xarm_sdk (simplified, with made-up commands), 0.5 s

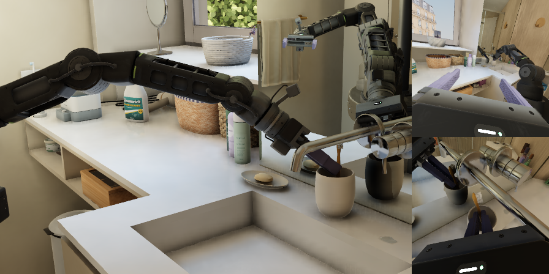R 147 -1014 104, 3 -78 -63, -92 -28 29, 9. L 384 57 238, 2 -100 -7, -100 -1 -7, 110. Camera -971 -989 490, 94 21 -27, 21 -98 -4
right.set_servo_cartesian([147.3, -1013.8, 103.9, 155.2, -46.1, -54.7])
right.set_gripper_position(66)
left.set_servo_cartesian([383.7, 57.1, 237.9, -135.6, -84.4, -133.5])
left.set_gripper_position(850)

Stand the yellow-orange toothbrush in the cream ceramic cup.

right.set_servo_cartesian([147.3, -1013.7, 103.8, 155.0, -46.2, -54.6])
right.set_gripper_position(185)
left.set_servo_cartesian([383.9, 57.0, 237.8, -135.0, -84.4, -134.2])
